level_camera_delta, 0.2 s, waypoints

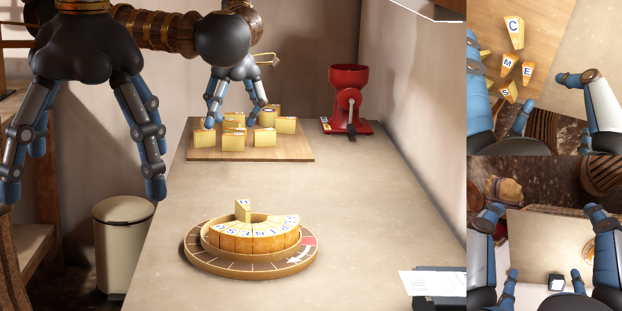R -166 264 762, 0 100 0, 64 0 77, 195, tips 0 -110 179, 109 0 179, 0 109 179, -109 0 179. L 8 459 1702, -1 100 -2, 90 0 -43, 69, tips 0 44 179, 146 0 158, 0 -44 179, -146 0 158. Base. Camera 573, 0 31 95, 100 -1 0

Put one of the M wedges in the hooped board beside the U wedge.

R501498500r500500500 L504503562502475500500t500500500i500500500m500500500r500500500 B500500500
